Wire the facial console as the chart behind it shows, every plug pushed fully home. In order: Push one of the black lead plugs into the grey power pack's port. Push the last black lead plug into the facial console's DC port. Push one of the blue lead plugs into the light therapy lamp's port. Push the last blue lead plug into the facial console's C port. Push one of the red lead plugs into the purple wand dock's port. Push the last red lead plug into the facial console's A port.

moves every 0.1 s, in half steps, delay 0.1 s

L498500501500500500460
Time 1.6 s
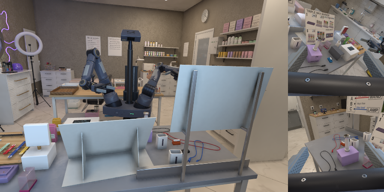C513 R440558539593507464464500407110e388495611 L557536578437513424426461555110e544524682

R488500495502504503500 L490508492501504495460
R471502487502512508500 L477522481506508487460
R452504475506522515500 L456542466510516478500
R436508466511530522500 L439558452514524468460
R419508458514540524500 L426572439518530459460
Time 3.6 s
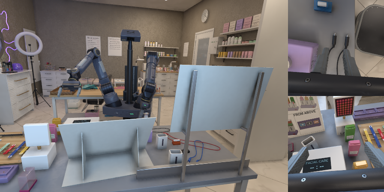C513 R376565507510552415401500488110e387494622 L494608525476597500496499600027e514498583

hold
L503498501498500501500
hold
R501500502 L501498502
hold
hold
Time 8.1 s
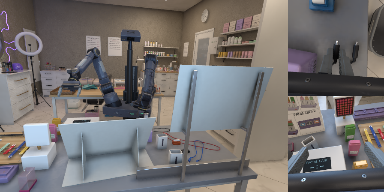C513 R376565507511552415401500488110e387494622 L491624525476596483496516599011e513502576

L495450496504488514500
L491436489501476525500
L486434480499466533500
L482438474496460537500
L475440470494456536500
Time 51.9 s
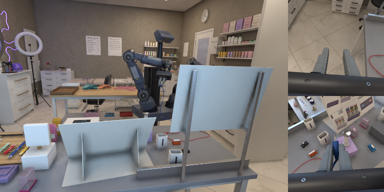C513 R526549528470560426407500538011e468498581 L665561560523556420404500473027e628508678

R433572489509520495500
R434572491510520494500
R432574492512520493500
R433572493512520493500e482508506
R429572494514522492500
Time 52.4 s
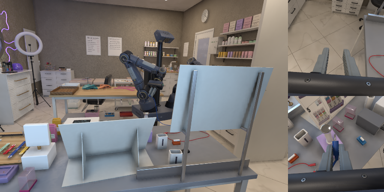C513 R511566526462567436415501552011e463499584 L665561560523556420404500473027e628508678

R431570494514522489500
R435566497514520489500
R442558500514516489500
R453546500512512488500
R464534498507510491500
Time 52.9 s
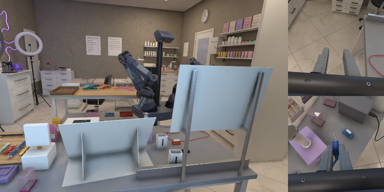C513 R492586524458579455427500568011e459501588 L664561560523556420404500473027e628508678

R479518501
R492506502502502499500
R498500501
hold
hold
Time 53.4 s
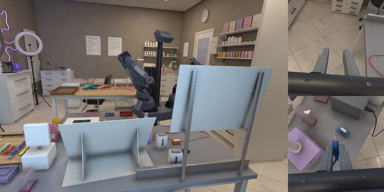C513 R488590524459581459429501571011e459501589 L664561560523556420404500473027e628508678

hold
R503500501
hold
hold
R500498500
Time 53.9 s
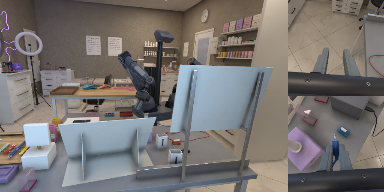C513 R489590524459581458429500571011e460501588 L664561560523556420404500473027e628508678

hold
hold
hold
hold
hold
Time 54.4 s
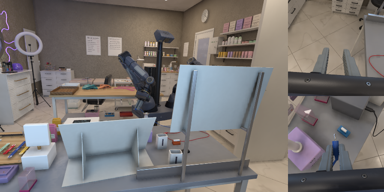C513 R489590524459581458429501571011e460501588 L664561560523556420404500473027e628508678

hold
hold
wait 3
L486508497503492501500
L470516492508482502500e455456459
L452524486516476507500e447450443
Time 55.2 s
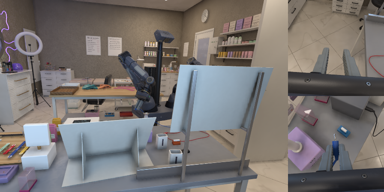C513 R489589524459581458429500571011e460501588 L664562560524556421404500471027e626506677

L443528483521472511500e460460437
L440536482521466511500
L439536480514464508500
L438538479510462506500
L435546476505458504500
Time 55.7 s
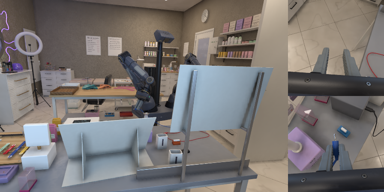C513 R489590524459581458429501571011e460501588 L648571555540570442417500444027e617495657

L430554476502454503500
L424562473498450501500
L420570471496448498500
L421574473494446494500e416510336
L420576475496446493500e399528342
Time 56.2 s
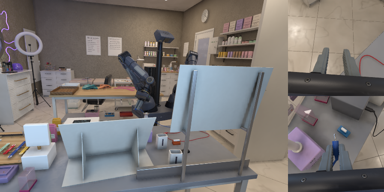C513 R489590524459581458429501571011e460501588 L628587547561571464449501414027e605493620

L420578475496446493500
L421578477498448492500
L425576479498450492500
L429574482499454491500
L441568486500460493500
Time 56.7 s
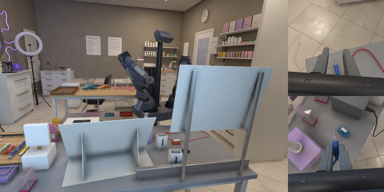C513 R489590524459581458429501571011e460501588 L608607541576564496495500400027e579510586

L460556491500470496500
L479538496501482497500
hold
L499502503
L501498502498500501500
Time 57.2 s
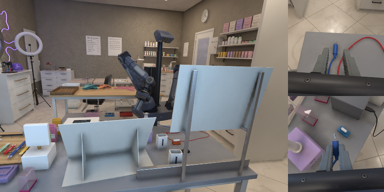C513 R489590524459581458429501571011e460501588 L600618539578561511514501401027e573521577

hold
L501498502
hold
L502498503
L504498502
L504498502
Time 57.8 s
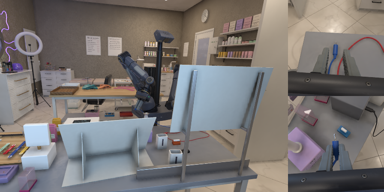C513 R489590524459581459429500571011e460501588 L600618539578562511514500401027e573520577

hold
hold
L516508504
L532522507
L536536509500502500500
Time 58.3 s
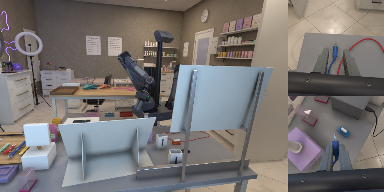C513 R489590524459581459429501571011e460501588 L602619539578562511514500401027e574520577

L528542509
L519538505
L509532504
L501516502
L501506502
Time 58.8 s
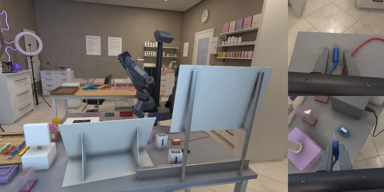C513 R489590524459581459429500571011e460501588 L608629540578561510513500401027e575525573

hold
L501498502500500500473
hold
hold
hold
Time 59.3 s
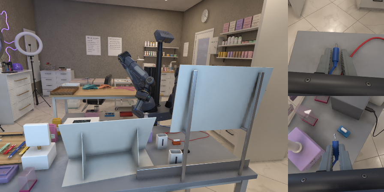C513 R489590524459581459429500571011e460501588 L608629540578561510513500401012e575526573

hold
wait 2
L501490502
L501482502
L499472503
L500468504
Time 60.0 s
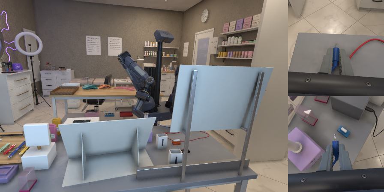C513 R489590524459581459429500571011e460501588 L608626540578562510513500401011e575525573

L502478503
hold
L501498502
hold
hold
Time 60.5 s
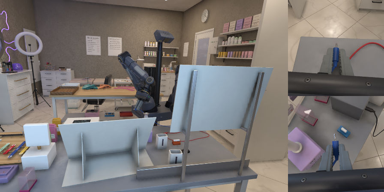C513 R489590524459581459429500571011e460501588 L608623540578561510513500401011e576522575

hold
hold
hold
R501494502 L497478502500504500500
R498486501498498501500 L490454503500506500500
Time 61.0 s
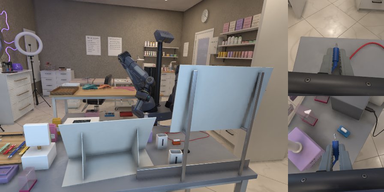C513 R489590524459581459429500571011e460501588 L608623540578561510513500401011e576522575

R497476499496498505500 L481434507498512501500
R492470495492496507500 L475420508498518501500
R489462490489494509500 L468412509500524500500
R486454488487492510500 L464406510500526500500
R485450486490490511500 L464402510500530500500
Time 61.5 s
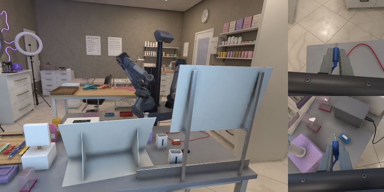C513 R486581521456576451426501567011e454504592 L600601541578562495494500400011e578506591

R485448483492490510500e466522513 L465400512500532500500
R485444483492490507500 L464402514501532497500
R485446486493492504500 L465404512500532496500
R486448488497492502500 L465404512500534496500
R488452488498492501500 L468402512498534497500
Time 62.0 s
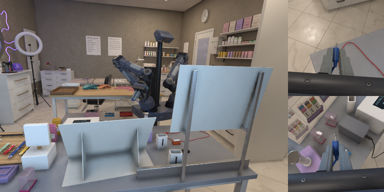C513 R482568517457571443420501561011e446510596 L590575544574561472464500407011e585494612

R490458492500494500500 L472414512497530495500
R494466494502496499500 L476426510497526495500
R495476496 L482442509497520495500
R499486498498498501500 L487458505498514497500
R500492500498498501500 L493476504499508498500
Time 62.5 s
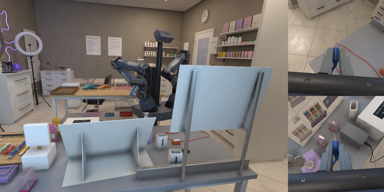C513 R480560515460571443418501558011e444513598 L585558546569557456446500416011e591491624

hold
hold
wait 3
R502498503 L503500501
hold
hold
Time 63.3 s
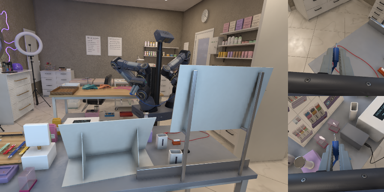C513 R480560515460571442418500557011e443513598 L584556546568557454444500417011e592490626

L501500502
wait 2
B500497493
B499491480
B497484466
B496478453
B495473442
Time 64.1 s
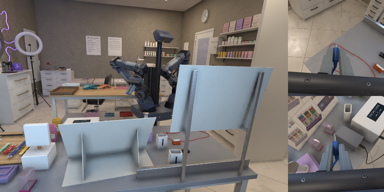C513 R468560518456571445422500563011e435513605 L574556542565557449438500421011e586490619

B495469434
B494466427
B493465424
B493465424
R502498503 B494467429
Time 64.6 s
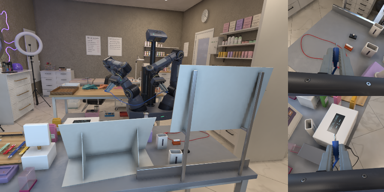C513 R429560533445571456439500579011e419513624 L537556532551557436422500437011e569490606

B494469432
B495474441
B496479453
B498484467
B499491481
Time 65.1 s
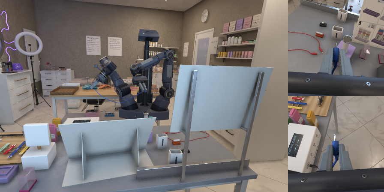C513 R394560559436571471459501591011e405513650 L499556532535557426409500458011e546490595

B500495492
B502490495
B506479492
B509466487
B511455483
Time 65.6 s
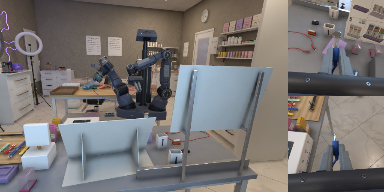C513 R385559562434571473463500593011e397513652 L489556531532557424408500461011e536490592

B513446479
B514442476
B515438474
B515437474
B514437474
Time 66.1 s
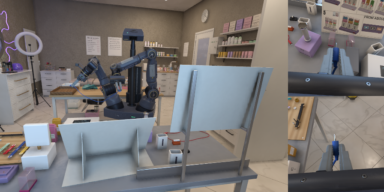C513 R352560567433571478470500595011e374513655 L454556528526557422405500468011e509490586

B513442476
B513447478
B511456482
B508467487
B505478491
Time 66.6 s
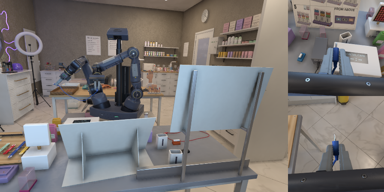C513 R318560575432571484478501597011e347513662 L415556529520557420403500476011e476490582

hold
hold
hold
hold
hold
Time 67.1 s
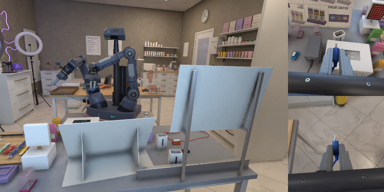C513 R313559577431571485479500598011e342513663 L410556529518557420402500478011e470490581

hold
hold
hold
hold
hold
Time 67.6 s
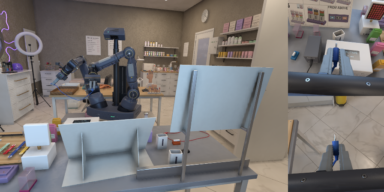C513 R312560577431571485479501598011e342513663 L409556529518557420402500478011e469490581

hold
hold
hold
L493518500
L481538500
L468558498
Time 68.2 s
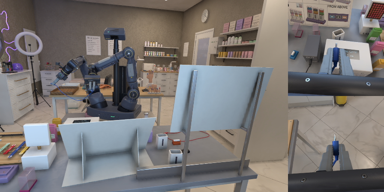C513 R312560577431571485479501598011e342513663 L408559529518557420403500478011e468491581

L461570500498502501500
L456578501
L453584503500504500500
L450590502
L450590502
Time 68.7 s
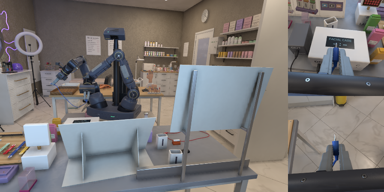C513 R312560577431571485479501598011e342513663 L396579529517556419402500479011e449496580

L452588501503502501500
L452588501504504502500
L452588501504504502500
L452590501505502501500
L456584501505500501500
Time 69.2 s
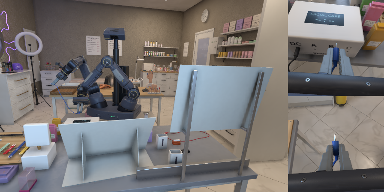C513 R312560577431571485479501598011e342513663 L381605529516559421402500481011e423512577

L462574499505500501500
L473558490504502502500
L485540483504502502500
L496520486
hold
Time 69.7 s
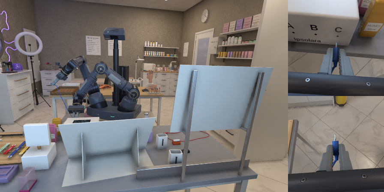C513 R312560577431571485479500598011e342513663 L374619527515561423402500481011e415521575

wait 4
L501498502
hold
L501498502
hold
hold
L504498495
L505498488
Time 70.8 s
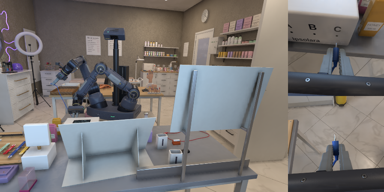C513 R312560577431571485479500598011e342513663 L374619526515562423402500481011e414522574

L505498485
L505498485
L506498487
L505498488
L503500486
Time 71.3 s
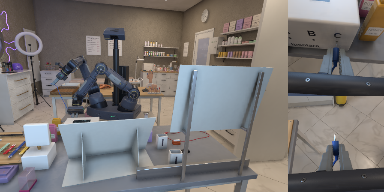C513 R312560577431571485479500598011e342513663 L375619522515562423402500481011e415522572

L504500484
L507500484
L506500483
L507500480500498500500
L507500477
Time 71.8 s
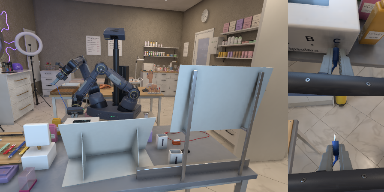C513 R312560578431571485479501598011e342513663 L375619520515562423402500481011e416522570

hold
hold
hold
L504498495
L502498503
hold
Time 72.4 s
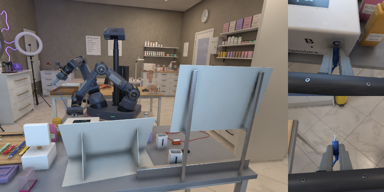C513 R312560577431571485479501598011e342513663 L376619519515562423402500481011e416522569

L503498505
hold
hold
L502498503500500500516
hold
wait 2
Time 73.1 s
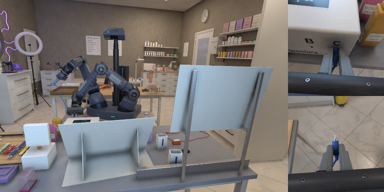C513 R312560577431571485479500598011e342513663 L376619519515562423402500481018e416522570

hold
hold
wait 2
L499484517
L496464528500502500500
L490434522500516500500
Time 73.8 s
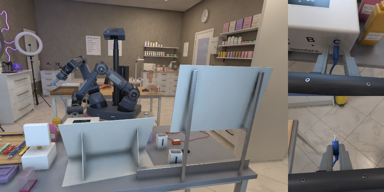C513 R312560577431571485479500598011e342513663 L375617521515562423402500481027e416521571

L489418502501530502500
L490416471501546502500
L493426441502556499500
L497446416502560499500e589454458
L499462401503562501521e586470449
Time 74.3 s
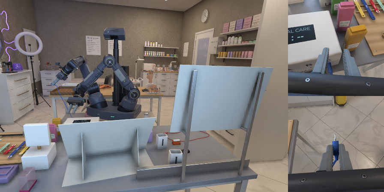C513 R312560577431571485479501598011e342513663 L372598515487563423402500517027e432507569

L501480392503564501500
L502490387500564500500
L505496388498562501500
L505498388499562503500
L507500391498562504500
